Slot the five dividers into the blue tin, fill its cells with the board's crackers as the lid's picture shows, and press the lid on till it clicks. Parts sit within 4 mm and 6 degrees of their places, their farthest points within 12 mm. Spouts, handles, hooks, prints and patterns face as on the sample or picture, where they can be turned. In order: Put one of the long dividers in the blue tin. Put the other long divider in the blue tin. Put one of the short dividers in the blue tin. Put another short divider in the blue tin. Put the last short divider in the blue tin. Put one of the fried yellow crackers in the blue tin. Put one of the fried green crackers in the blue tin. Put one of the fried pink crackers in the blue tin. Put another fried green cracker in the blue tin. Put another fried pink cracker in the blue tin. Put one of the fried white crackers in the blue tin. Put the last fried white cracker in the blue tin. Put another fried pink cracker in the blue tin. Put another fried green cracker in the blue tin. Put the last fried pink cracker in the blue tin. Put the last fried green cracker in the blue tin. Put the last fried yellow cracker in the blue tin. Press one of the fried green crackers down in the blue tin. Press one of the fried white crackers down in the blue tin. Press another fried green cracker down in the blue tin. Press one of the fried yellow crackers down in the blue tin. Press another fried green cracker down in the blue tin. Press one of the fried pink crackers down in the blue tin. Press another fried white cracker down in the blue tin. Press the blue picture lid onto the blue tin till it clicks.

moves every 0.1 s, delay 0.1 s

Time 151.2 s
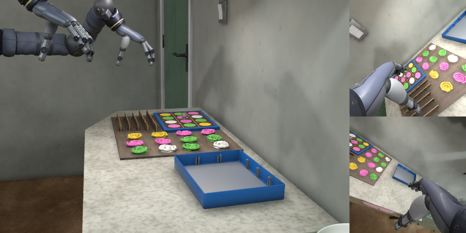C514 R432523513500600500600500505096t515488623i521606624m504606625r487607622l472604602e345475461 L466540623500600500400500495096t515512623i521394624m504394625r487393622l472396602e400528681

hold
R498500496500502500500 L497500504500499500500
R495500490500504500500 L493500510500498500500
R491499481500508500500 L486500519500497500500
R487500471500512500500 L479499527500496500500
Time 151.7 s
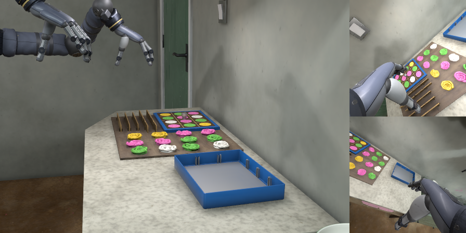C514 R431523508500600500600500499096t515488623i521606624m504606625r487607622l472604602e342478459 L463540627500600500400500492096t515512623i521394624m504394625r487393622l472396602e398529685

R483500463500515500500 L474499534500494500500
R481499457499517500500 L470500540500493500500
R480499454499519500500 L468500542500493500500
R480500454499519500500 L468500543500493501500
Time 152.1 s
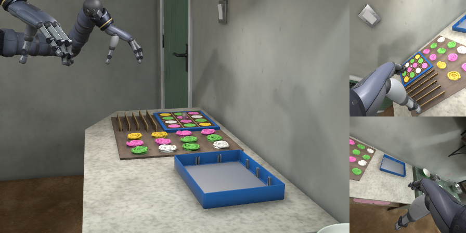C514 R423523491501600501597500474096t515488623i521606624m504606625r487607622l472604602e332489453 L450540643501600500402501482096t515512623i521394624m504394625r487393622l472396602e387531699

R480500454499519501500e475514496 L468500544500493501500
R480500453499519501500e471504502 L468500544500493501500e458496531
R479499453499519501500e470498505 L468500543500493501500e455494530
R479499454499519500500e471494508 L468500543500493500500
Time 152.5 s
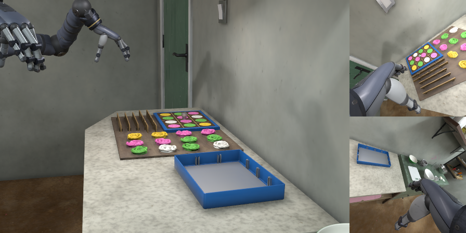C514 R414523471500600501586500449096t515488623i521606624m504606625r487607622l472604602e320493452 L436540662500600500404500472096t515512623i521394624m504394625r487393622l472396602e369530712

R480499456499518500500 L468500543500493500500
R483500462499516500500 L468500543500493501500
R487500470499513500500 L468500543500493501500
R492500479500509501500 L469500543500492500500
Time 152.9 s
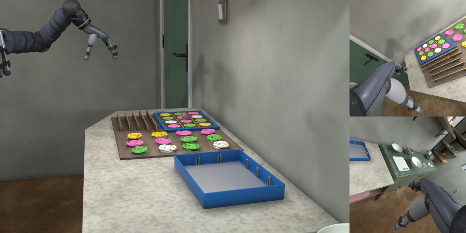C514 R407523455501600500571500430096t515488623i521606624m504606625r487607622l472604602e311490455 L422540681500600500408500462096t515512623i521394624m504394625r487393622l472396602e345525722

R495499489500505501500 L469500543500492500500
R498500496 L468499543500493500500
L470499540500494500500
L474500535500494500500
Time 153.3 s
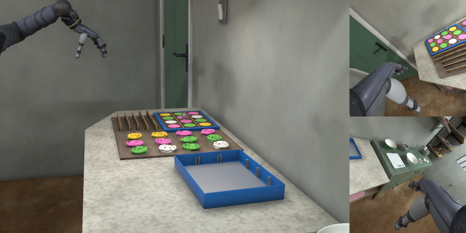C514 R406523452500600500568500427096t515488623i521606624m504606625r487607622l472604602e310490456 L409540699500600499412500452096t515512623i521394624m504394625r487393622l472396602e317514722

L481500527500495500500e467488492
L487500519501497500500
L493500511501498501500
L497500504500499501500
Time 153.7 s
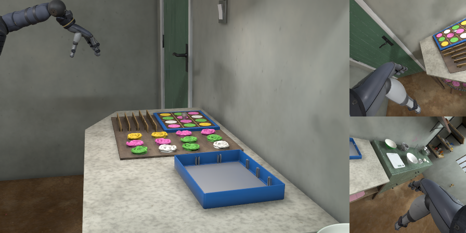C514 R406523452500600500568500427096t515488623i521606624m504606625r487607622l472604602e310490456 L403540708500600500415500448096t515512623i521394624m504394625r487393622l472396602e306510719

hold
hold
B501500500
B510500497
B525500492
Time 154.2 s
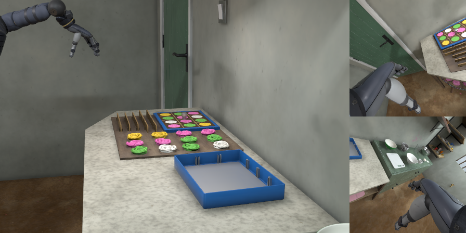C514 R406523452500600500568500427096t515488623i521606624m504606625r487607622l472604602e312490456 L403540708500600500415500448096t515512623i521394624m504394625r487393622l472396602e308510720

B540500487
L507503500 B550499483
B555499481
B554499483
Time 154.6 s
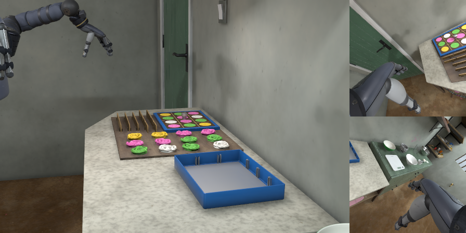C514 R419523449500600500565500424096t515488623i521606624m504606625r487607622l472604602e325490457 L426540705500600500413500451096t515512623i521394624m504394625r487393622l472396602e334510720

B548499486
B536500489
B521500494
B507500501
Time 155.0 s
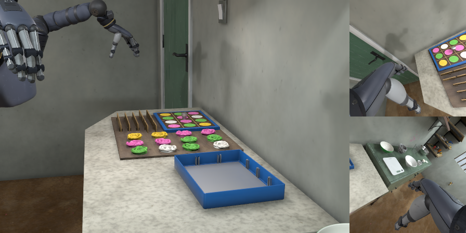C514 R433524445499600500562501422096t515488623i521606624m504606625r487607622l472604602e338490457 L450541701499600500411499455096t515512623i521394624m504394625r487393622l472396602e355510720

B500500514
B498500532
R501500501 L499500501 B499500549
B500500560
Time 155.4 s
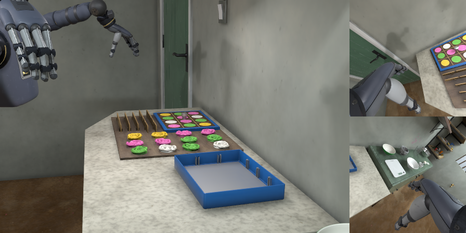C514 R440523450500600500566500425096t515488623i521606624m504606625r487607622l472604602e348490456 L442540707500600500414500449096t515512623i521394624m504394625r487393622l472396602e343510720

R503500502 L501501501 B501500567
L498500501 B500500566
B500500561
L499499499 B500500550
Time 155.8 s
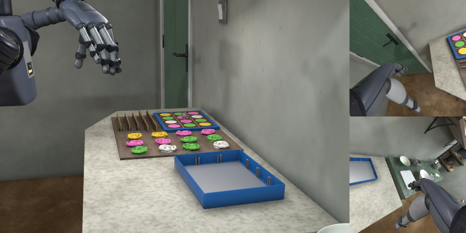C514 R466523471500600500580500440096t515488623i521606624m504606625r487607622l472604602e373489458 L416540723500600500425500433096t515512623i521394624m504394625r487393622l472396602e316510715

B500500536
R501501499 L503500499 B500500519
R499500498
L501500499
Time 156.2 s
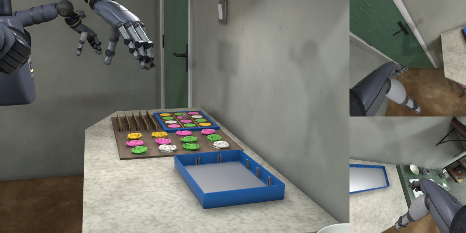C514 R476523482500600500585500447096t515488623i521606624m504606625r487607622l472604602e382489460 L404540728500600500432500427096t515512623i521394624m504394625r487393622l472396602e308510713

R499500499
hold
hold
hold
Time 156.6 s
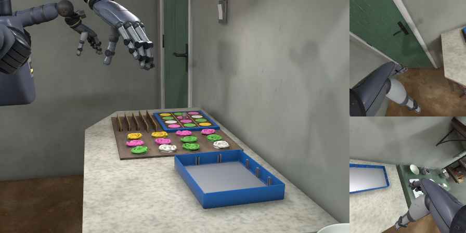C514 R475523481500600500585500447096t515488623i521606624m504606625r487607622l472604602e382490460 L404540728500600500432500427096t515512623i521394624m504394625r487393622l472396602e308510713

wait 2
Rr500498500
Ri501500500m501500500r500475500l501490505
Ri502500500m502500500r501445484l504460505
Rr502440459l507438484
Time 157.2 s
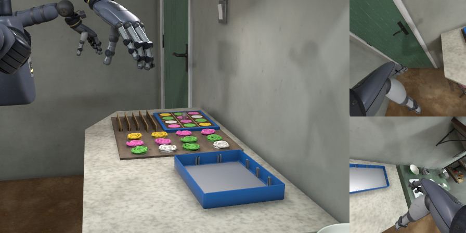C514 R475523481500600500585500447096t515488623i522605624m505606625r488565615l474578610e382490460 L404540728500600500432500427096t515512623i521394624m504394625r487393622l472396602e308510713

Ri502500500r502461446l506448457
Rr502486465l503475456
Rl500497472
Rr500500498l500500493
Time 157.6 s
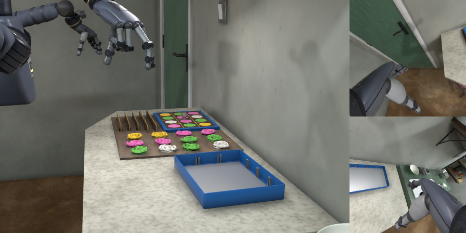C514 R475523481500600500585500447096t515488623i524605624m506606625r490539571l478539562e382490460 L404540728500600500432500427096t515512623i521394624m504394625r487393622l472396602e308510713

Rr500501496l500500496
R501501500
R502503501501500500500r500500498
R504507502502500501500r500500499e506507497
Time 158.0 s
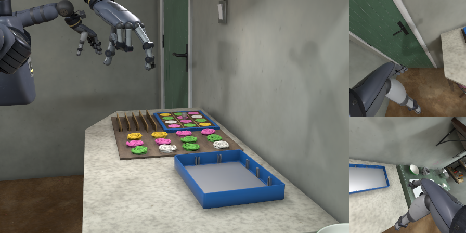C514 R475524481500600500585500447096t515488623i524605624m506606625r490540567l478539560e382490460 L404540728500600500432500427096t515512623i521394624m504394625r487393622l472396602e308510713

R507511503503500501500e510511495
R509514504504500501500e514514495
R511517507505499501500e514517494
R513520510506499502500e519520494
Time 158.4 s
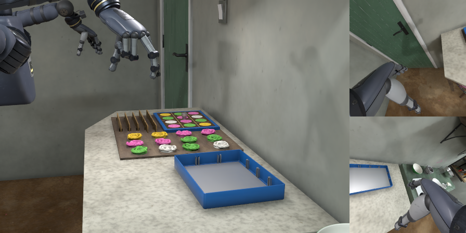C514 R479530483498600506585505448096t515488623i524605624m506606625r490540567l478539560e387496458 L404540728500600500432500427096t515512623i521394624m504394625r487393622l472396602e308510713

R515523513506499502500e523522495
R517526516506499502500e526523497
R519529521506498503500e529526498
R520530525507497504500e533530500
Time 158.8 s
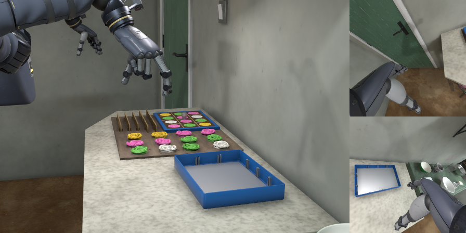C514 R486541491494599515586513451096t515488623i524605624m506606625r490540567l478539560e398506456 L404540728500600500432500427096t515512623i521394624m504394625r487393622l472396602e308510713

R521531531507497504500e536532503
R521532537506497504500e538530507
R520532543506496504500
R519531549505495504500
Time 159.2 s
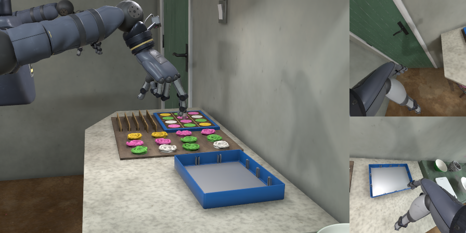C514 R495554507486596525587524457096t515488623i524605624m506606625r490540567l478539560e415519459 L404540728500600500432500427096t515512623i521394624m504394625r487393622l472396602e308510713

R518529554504494504500e543530520
R516527560503493503500e544524526
R514524564503492503500e543524531
R510522568502492503500e543522536
